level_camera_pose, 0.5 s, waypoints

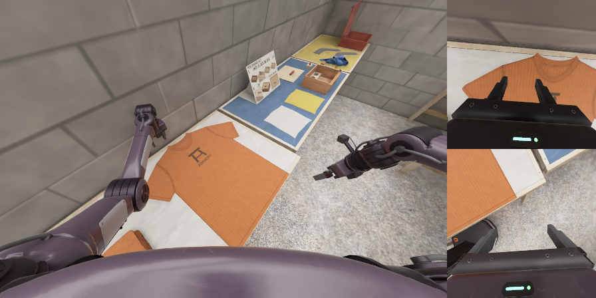R 431 544 302, -5 96 28, 90 -7 42, 110. L -350 613 528, -10 99 9, 65 0 76, 59. Base. Head 0 52. Camera 769, 0 79 61, 100 0 0
R608636326495596528590493542110 L412653382490599509565500576059 B500500500 E500500

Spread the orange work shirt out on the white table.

R581650339506576564569450553110 E499500
